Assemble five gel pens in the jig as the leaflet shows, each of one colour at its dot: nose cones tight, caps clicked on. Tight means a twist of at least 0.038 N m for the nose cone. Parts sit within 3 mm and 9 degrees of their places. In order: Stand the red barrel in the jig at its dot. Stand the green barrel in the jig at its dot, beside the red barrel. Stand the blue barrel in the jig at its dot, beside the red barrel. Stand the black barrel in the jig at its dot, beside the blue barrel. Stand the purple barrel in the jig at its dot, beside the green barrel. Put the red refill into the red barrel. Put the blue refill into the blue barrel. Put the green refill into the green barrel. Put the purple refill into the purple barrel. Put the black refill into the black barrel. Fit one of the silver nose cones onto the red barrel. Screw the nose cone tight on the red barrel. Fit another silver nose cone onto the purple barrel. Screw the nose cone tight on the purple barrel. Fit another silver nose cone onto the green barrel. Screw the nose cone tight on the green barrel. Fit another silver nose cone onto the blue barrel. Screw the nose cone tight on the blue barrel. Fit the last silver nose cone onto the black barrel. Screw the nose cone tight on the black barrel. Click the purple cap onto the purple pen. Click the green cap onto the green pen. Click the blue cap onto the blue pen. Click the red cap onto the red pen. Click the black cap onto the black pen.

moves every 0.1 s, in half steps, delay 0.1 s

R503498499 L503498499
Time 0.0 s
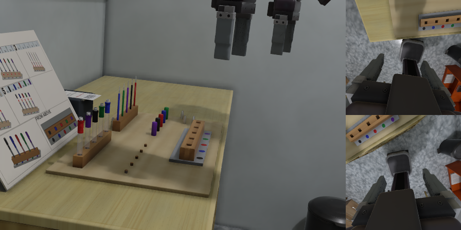C515 R572528525501600500544500590094e605410519 L529525457499600500544500590094e567412441

B503497504
B512490514
B524481527
B535474539
R494504512 B543468547
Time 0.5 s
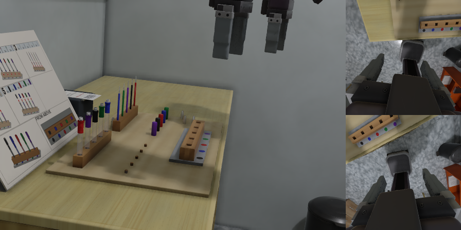C515 R564528530500600500537500593094e596410527 L526524458499600501537500593094e563411446

B548465552
B548465552
B543468548
B535473540
B525481528
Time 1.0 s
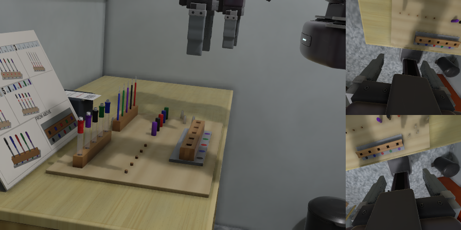C515 R537528543501600500520500598094e572410544 L512525466499600500520500598094e553411459

B513490514
hold
hold
hold
hold
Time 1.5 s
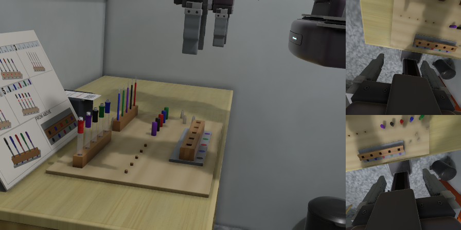C515 R534528543501600500518500598094e568410546 L512524465499600500518500598094e552411460

hold
hold
hold
hold
hold
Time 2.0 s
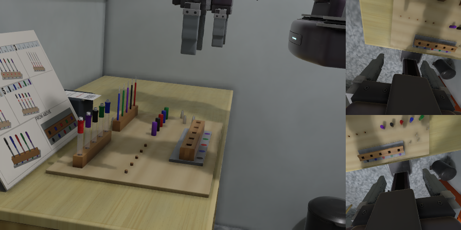C515 R534528544501600500518500598094e568410546 L511525466499600500518500598094e551411461

hold
R502502519500500500460 L488506501500500500460
R504504540500500500460 L472514502500500500460
R506506571500500500460 L448528500500500500460
R509508597500500500480 L428538501499500502480
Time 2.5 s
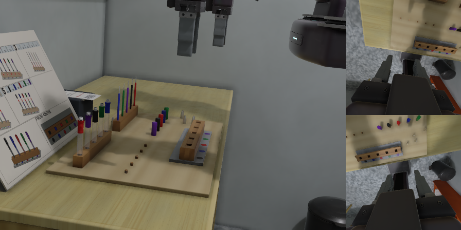C515 R534529551501600500518500598042e567410550 L505528466500600500518500598049e545415461

R511510611 L416544502
R511512615 L411546502
R511510614 L412548500
R513510610 L412548500
R512508599 L411548499
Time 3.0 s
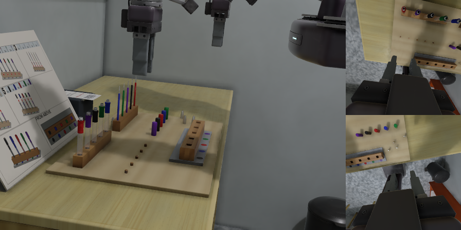C515 R537532580501600498518502598034e566413566 L482540466500600500518500598034e526431462

R509506583 L411548499501498503500
R507504557 L412546500
R505502534 L417544500
R503500515 L431542498
L447536498
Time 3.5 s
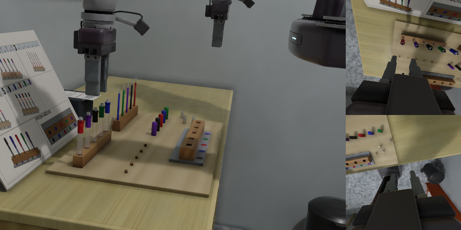C515 R538534594501600499518501598034e566416574 L459552467500600500517500599034e513452462

L470528498
L489520499
L498510499
hold
hold
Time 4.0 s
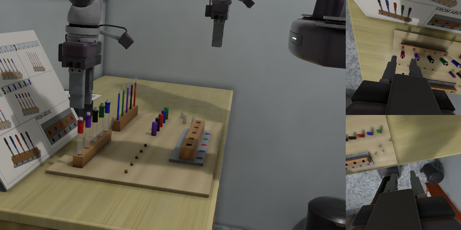C515 R538533594501600499518500598034e566415574 L455557467499600500517500599034e510458462

L503498499
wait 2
R503498499
R504496497 L505496498
hold
R503498499
hold
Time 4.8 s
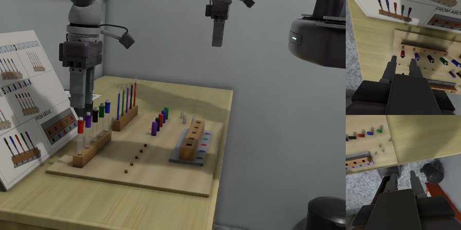C515 R538533593501600499518500598034e567415574 L456557467499600500517500599034e511457462

hold
L501514498
L501530498
L504542497
L504544497500500500500
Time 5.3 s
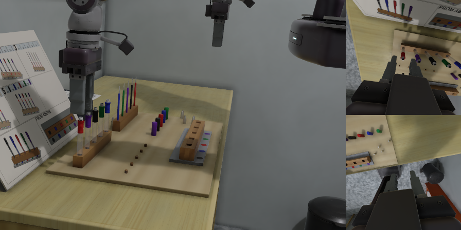C515 R538533594501600499518500598034e567415574 L455562466499600500517500599034e509462462

L504542497
L503534499
L503522499
L502510501
L503504499
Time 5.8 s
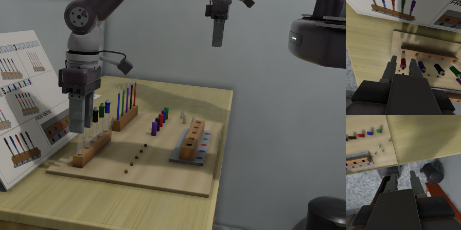C515 R538533594501600499518500598034e567415574 L456570466499600500517500599034e508468462

hold
hold
L500498500500500500466
hold
L503498499
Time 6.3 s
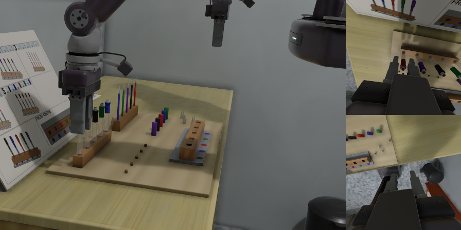C515 R538533594501600499518500598034e567415574 L455571466500600500517500599013e508469462

hold
hold
hold
L502482501
L502462501
L503438499
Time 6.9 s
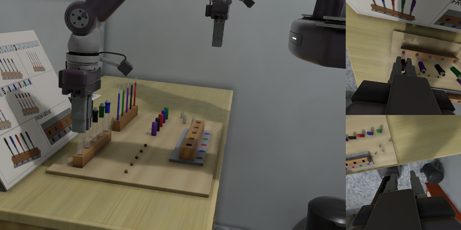C515 R538533593501600499518500598034e567415574 L455568466499600500517500599013e509466462

L505424503
L517426511
L533442524
L552462538
L570478552
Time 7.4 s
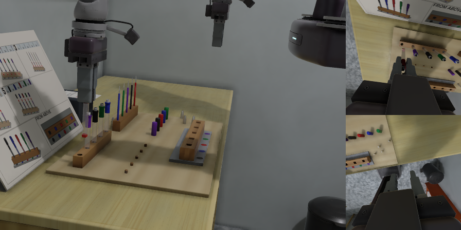C515 R538533593501600499518500598034e567415574 L460552470499600500517501599013e514450465

L581492562
L588502565
L590506566
L590508566
L590508566
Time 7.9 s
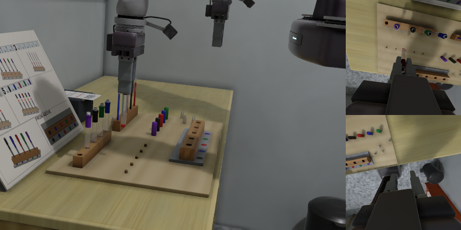C515 R538533594501600499518500598034e566415574 L481552486499600500517501599013e523440476

L592508567
L592508567
L590510566
L588508565
L585510562
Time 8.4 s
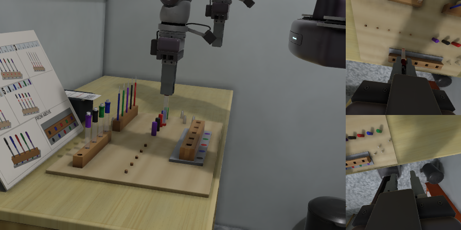C515 R538533594501600499518500598034e566415574 L505555504499600500517501599013e534436489

L574510553
L561514543
L538516526
L519518512
L506512501
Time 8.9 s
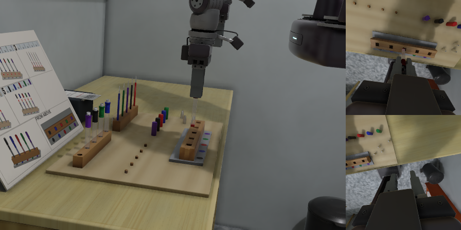C515 R538533594501600499518500598034e566415574 L520558515499600500517500599013e540438497

L503504499
hold
hold
hold
L501502498
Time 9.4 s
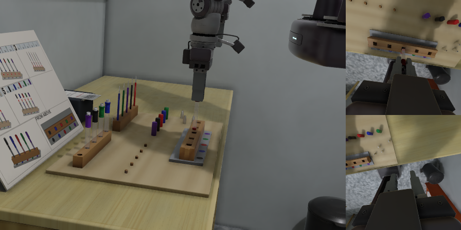C515 R538533594501600499518500598034e566415574 L520560515500600500517500599013e540439498

L501508498
L503510499
L503510499
L504510497
L502510496
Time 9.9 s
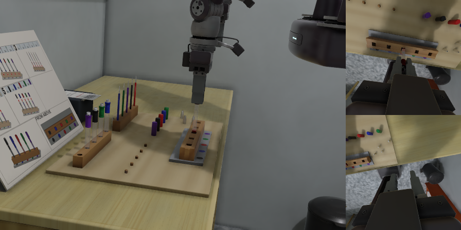C515 R538533594501600499518500598034e566415574 L520562516500600500517500599013e539441499

L502510496
L501512498
L501510498
L501510498
L502510496
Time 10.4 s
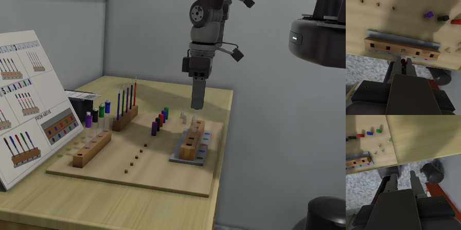C515 R538533594501600499518500598034e566415574 L520565516500600500517500599013e538444499

L502510496
L502510496
L502510496
L502510496
hold
